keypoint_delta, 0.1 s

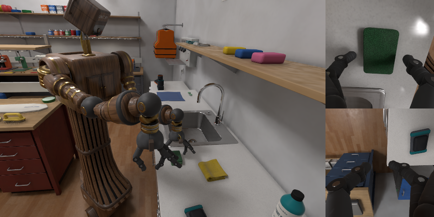R -34 438 439, 1 100 -10, 99 0 15, 31, tips 0 -25 145, 23 101 131, 0 23 147, -23 101 131. L 93 645 757, 1 99 -17, -99 0 -11, 83, tips 0 51 145, 23 -102 129, 0 -50 147, -23 -102 129. Camera 1609, 1 43 90, 100 -2 0

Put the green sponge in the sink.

R500500500t500500500i500502499m500500500r500502498 L501518493494501513503501514t500500500i500499500m500500500r500499500
